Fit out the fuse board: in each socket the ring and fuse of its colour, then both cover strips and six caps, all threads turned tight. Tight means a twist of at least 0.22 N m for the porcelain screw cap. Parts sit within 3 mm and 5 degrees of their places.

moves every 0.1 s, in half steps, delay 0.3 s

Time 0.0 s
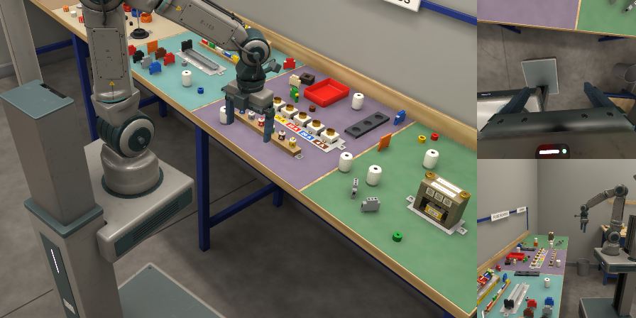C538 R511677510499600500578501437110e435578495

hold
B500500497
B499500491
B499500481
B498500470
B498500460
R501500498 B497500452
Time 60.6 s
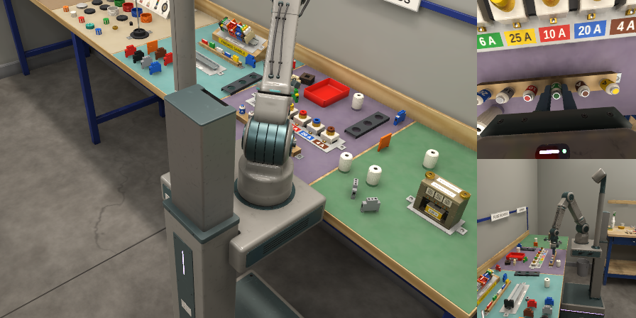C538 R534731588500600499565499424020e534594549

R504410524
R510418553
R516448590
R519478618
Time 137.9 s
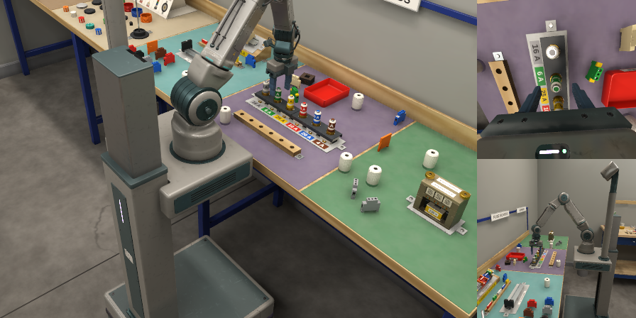C538 R545713629500600500575500566062e520594571

R574498386498492499500
R574500386498492499500
R574502386500492500500
R574502386500492500500
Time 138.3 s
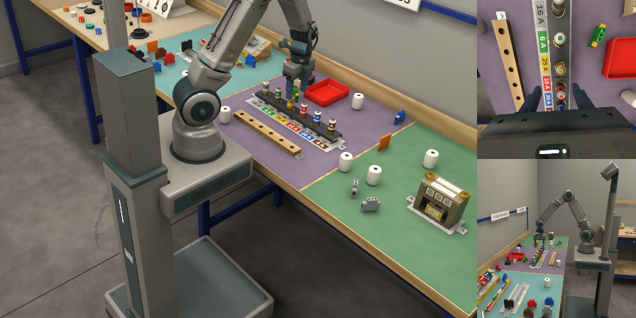C538 R558711609500600501572500570062e522591556

R574500386498492499500
R574500386498492499500
R574500386501492498500
R574500386501494498500
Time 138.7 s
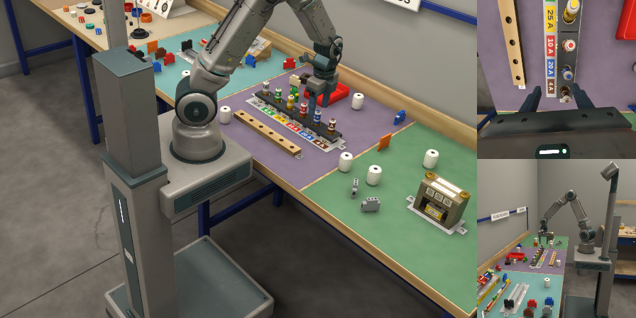C538 R576711582499600500567500575062e526592544

R572500385498494499500
R572500387498492499500
R569504391498492499500
R565508396500492500500
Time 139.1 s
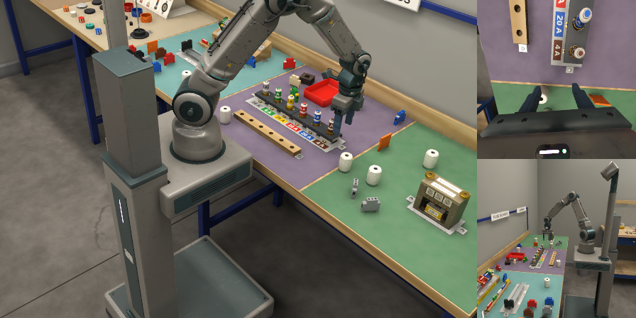C538 R590711560500600501563500577062e531595532

R555514418501492498500
R537522444499492498500
R519526470
R507528490500498500500
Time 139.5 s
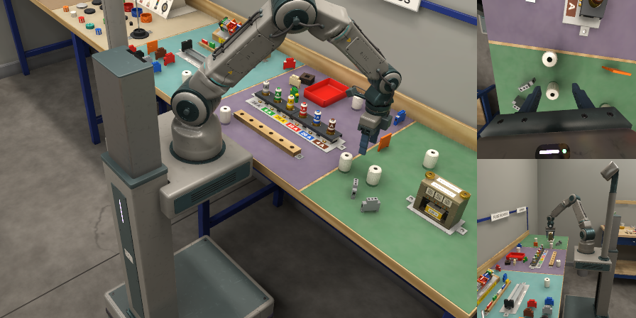C538 R606713536499600501558500582062e537602521

R502520499
hold
hold
hold
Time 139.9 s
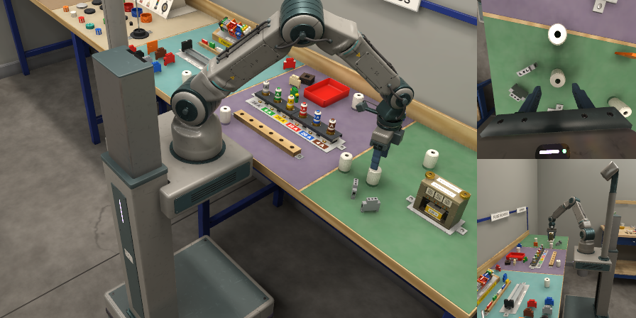C538 R608718532500600500555500583062e540606518

R499504502500500500492
R496520505
R493536509498500499500
R495542509
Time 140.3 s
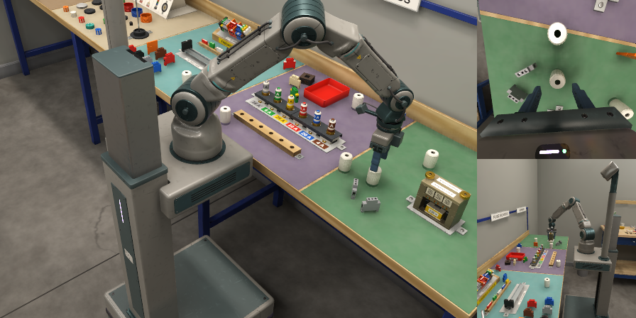C538 R608718532500600500555500583062e540606518

R496540505
R498534501
R501526498
R501512498
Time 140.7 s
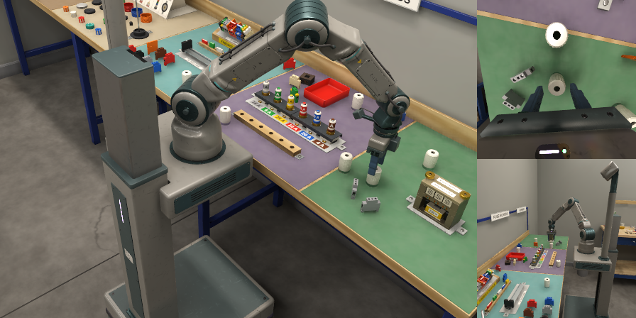C538 R607727534500600499555501583054e544609519

R500504500
hold
hold
R500500500500500500460
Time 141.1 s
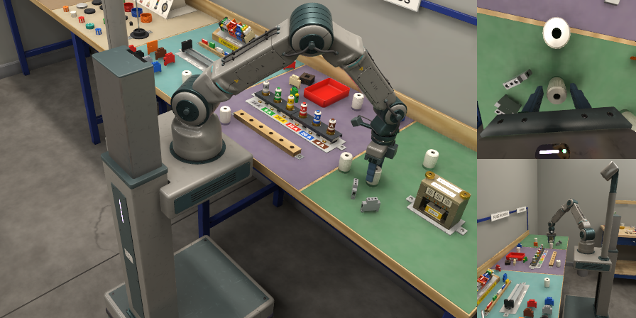C538 R607730533500600499555500583054e545611519

R500498500500500500460
R500498500500500500460
R500500500500500500490
R500484500500500500490
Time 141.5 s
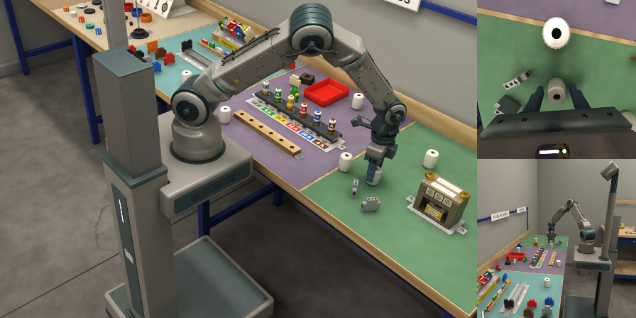C538 R607730533500600499555500583036e545611519

R500456500500500500490
R497424503500492500500
R495398509500480500500
R485396531500466500500
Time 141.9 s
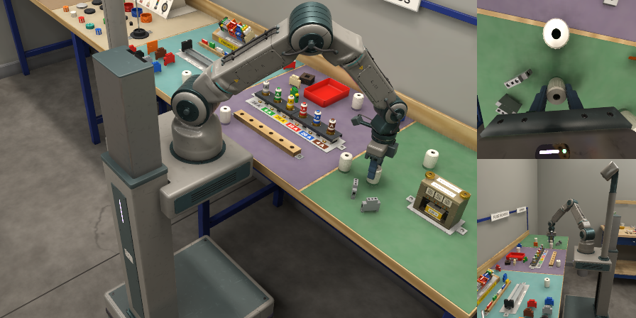C538 R607726533500600499555500583036e543609519

R465412563500454500500
R449444592500448500500
R442474608499446502500
R440492616501444502500
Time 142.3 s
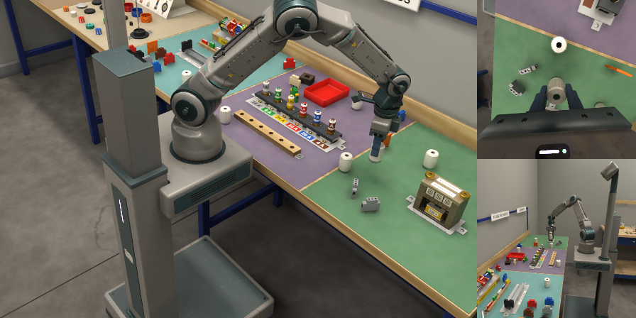C538 R602704543501600500530500595036e533599521

R438498617502444501500
R436500617500446500500
R438500617500446500500
R441500612500446500500
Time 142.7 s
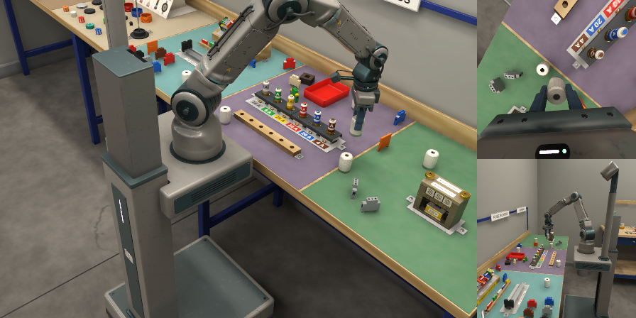C538 R589702567500600500489500599036e528594528

R443500604502446501500
R452504588502446501500
R464508567500446500500
R478512542500456500500e527518499
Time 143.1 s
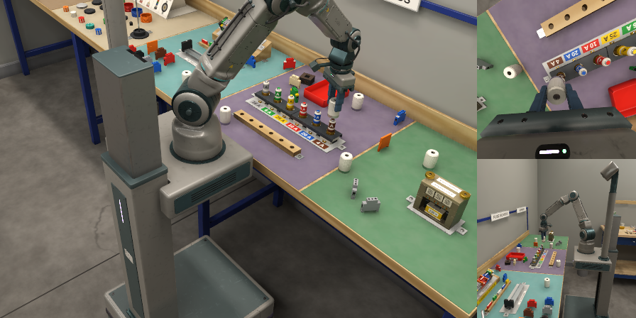C538 R576702590500600500450500587036e528593536

R488518520502478501500e529520487
R496518505502494501500e521516491
hold
hold
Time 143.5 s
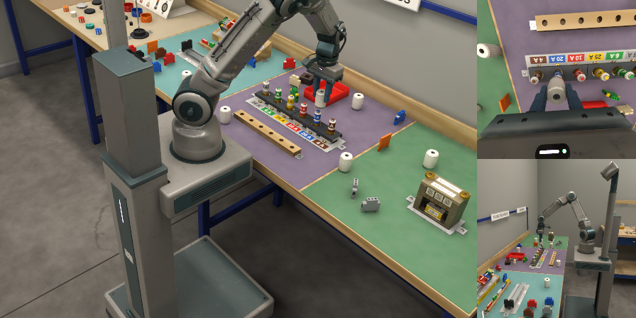C538 R572705598500600500430500572036e533596538

hold
hold
R498508499
R498518499
R498534499
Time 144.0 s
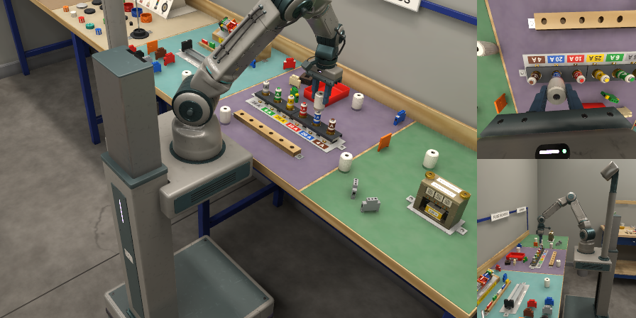C538 R572706598500600500430500571036e534597537

R500546500
R500546500
R500538500
R500528500
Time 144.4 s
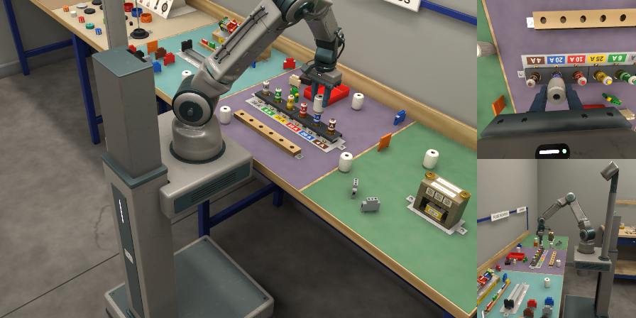C538 R572713598500600500430500571036e537600539

R500520500
R500512500
R500508500
hold
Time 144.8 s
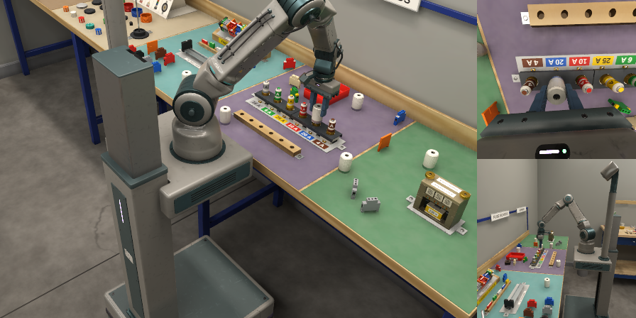C538 R572719598500600500430500571036e541603540

hold
R498504499500550500500
R498504499499600502500
R498504499499620502500
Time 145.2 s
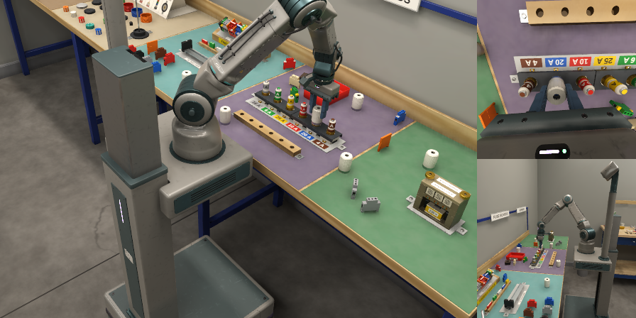C538 R572720598500600500430500571036e541603541

R500504500499622502500
R500504500499622502500
R500504500501622502500
R501504498501622502500
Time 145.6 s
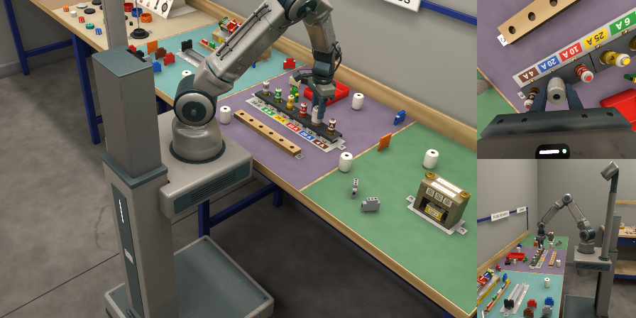C538 R572720599501600500491500600036e536599549

R501504498501622502500
R501504498501624502500
R501504498502624501500
R499504498502622501500
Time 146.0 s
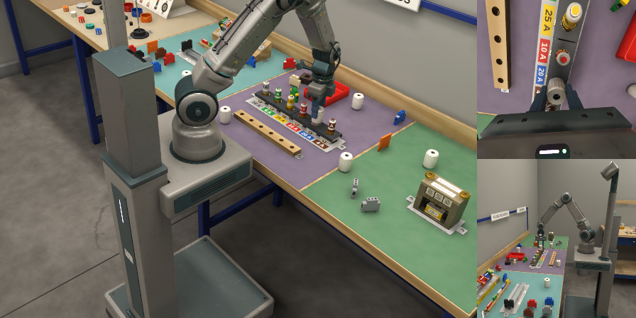C538 R572720599501600499579500562036e531597557

R499504496502622501500
R499504496502622501500
R499504496502624501500
R499504496502624501500
